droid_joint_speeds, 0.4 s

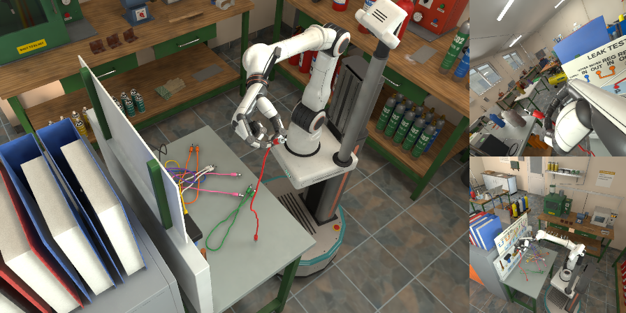R joints -20 -14 95 42 59 -1, 466 391 659, -20 90 -38, 98 22 1, 0, tips 24 55 154, 27 73 156, 9 64 89, -14 61 79, -31 59 72. Torso joints 540. Base. Camera 831 953 1409, -26 -58 -77, -92 39 1

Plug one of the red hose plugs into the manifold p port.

[0.00, 0.00, 0.00, 0.00, 0.00, 0.00, 1.00, 0.000, 0.000, 0.000, 0.000, 0.000, 0.000, 0.000, 0.000, 0.000, 0.000, 0.000, 0.000, 0.000, 0.000, 0.000, 0.000, 0.000, 0.000, 0.000]
